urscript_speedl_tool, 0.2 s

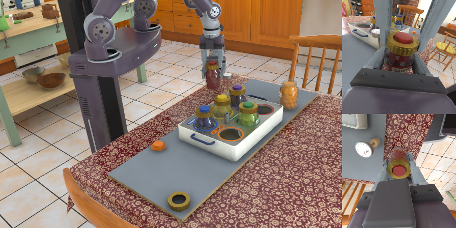R 128 515 1346, -1 100 0, -94 -1 33, 58. L 127 563 1340, -21 16 -96, -98 2 22, 69. Base. Camera 660, -5 48 88, 100 10 0

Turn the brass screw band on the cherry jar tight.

speedl(in_tool([0.001, -0.001, 0.002, 0.02, 0.01, 1.92]), a=5) # right
rq_move(127) # right
speedl(in_tool([0.000, 0.000, 0.000, 0.00, 0.00, 0.00]), a=5) # left
rq_move(98) # left
set_base([0.000, 0.000, 0.00])
